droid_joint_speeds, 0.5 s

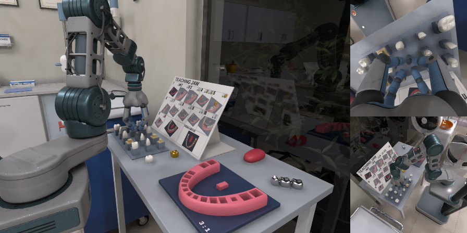R joints -34 -9 5 126 0 49 21, 415 296 72, 0 0 -100, 93 38 0, 30, tips 0 -24 157, 24 0 157, 0 24 157, -24 0 157. Torso joints 591. Base. Camera 142 -542 383, 46 83 -30, 87 -49 0

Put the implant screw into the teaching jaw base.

[0.00, 0.00, 0.11, 0.05, 0.00, -0.16, 0.00, 0.81, 0.000, 0.000, 0.000, 0.000, 0.000, 0.000, 0.000, 0.000, 0.000, 0.000, 0.000, 0.000, 0.000, 0.000, 0.000, 0.000]
